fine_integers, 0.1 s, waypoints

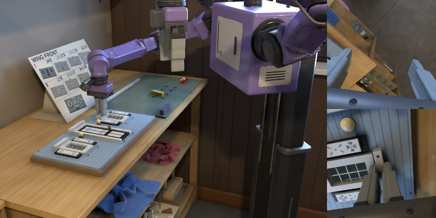R 541 -282 49, 0 0 -100, 82 -57 0, 11. L 401 300 395, 0 0 -100, 0 100 0, 94. Base. Camera 610 1091 600, -22 -90 -37, -97 24 -1
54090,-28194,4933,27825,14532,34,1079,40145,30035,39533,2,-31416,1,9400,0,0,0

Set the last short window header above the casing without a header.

54112,-28215,4942,27833,14458,38,5079,40183,30080,39558,5,-31414,-2,9400,-3,-3,-2
